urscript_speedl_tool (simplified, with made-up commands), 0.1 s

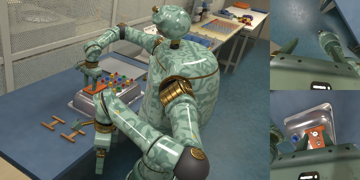R -138 703 1250, 1 100 0, -80 1 60, 46. L -19 628 659, 0 100 0, -1 0 100, 110. Base. Camera 839, 7 48 87, 99 -15 0

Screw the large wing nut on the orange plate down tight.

right: speedl(in_tool([0.001, 0.002, 0.027, 0.00, 0.00, 0.09]), a=5)
right: rq_move(200)
left: speedl(in_tool([0.000, 0.000, 0.000, 0.00, 0.00, 0.00]), a=5)
left: rq_move(0)
set_base([0.000, 0.000, 0.00])
